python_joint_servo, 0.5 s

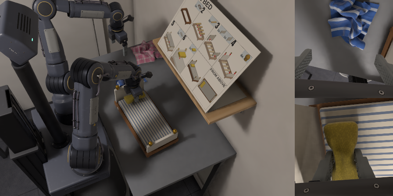R joints -67 50 -34 100 16 44 22, 383 84 873, 6 8 -100, 10 -99 -7, 35. L joints 51 10 50 100 -29 75 18, 398 328 1002, 0 0 -100, 21 -98 0, 108. Torso joints 460. Base. Camera 96 -719 2019, 24 54 -81, 92 -40 1
right.servo_j([-1.165, 0.868, -0.597, 1.754, 0.288, 0.776, 0.386])
right.gripper.move(0.035)
left.servo_j([0.893, 0.175, 0.866, 1.744, -0.502, 1.305, 0.318])
left.gripper.move(0.108)
torso.move(0.460)
base.move(0.000, 0.000, 0.000)

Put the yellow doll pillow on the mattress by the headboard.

right.servo_j([-1.157, 0.888, -0.587, 1.750, 0.295, 0.760, 0.385])
